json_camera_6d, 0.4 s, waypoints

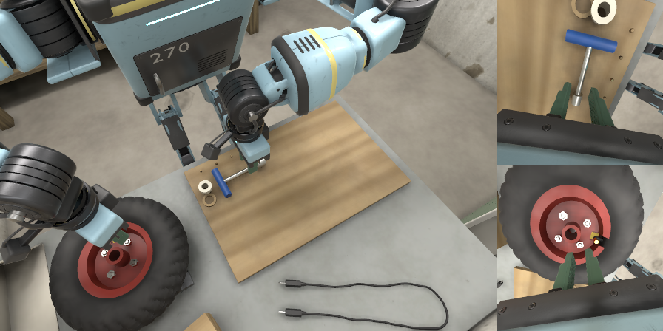R -240 123 509, 5 49 87, -85 -43 29, 18. L -1 -9 649, 4 49 87, -48 -76 45, 30. Base. Camera 620, -3 -49 -87
{"right": {"position": [-0.240, 0.123, 0.509], "rotation": [-0.520, 0.754, -0.401, -0.853, -0.433, 0.292], "gripper": 0.018}, "left": {"position": [-0.001, -0.009, 0.649], "rotation": [-0.878, 0.433, -0.204, -0.477, -0.756, 0.449], "gripper": 0.030}, "base": [0.000, 0.000, 0.000]}

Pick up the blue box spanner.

{"right": {"position": [-0.240, 0.110, 0.487], "rotation": [-0.520, 0.754, -0.400, -0.853, -0.434, 0.290], "gripper": 0.018}, "left": {"position": [0.001, 0.005, 0.677], "rotation": [-0.878, 0.433, -0.206, -0.477, -0.755, 0.450], "gripper": 0.030}, "base": [0.000, 0.000, 0.000]}
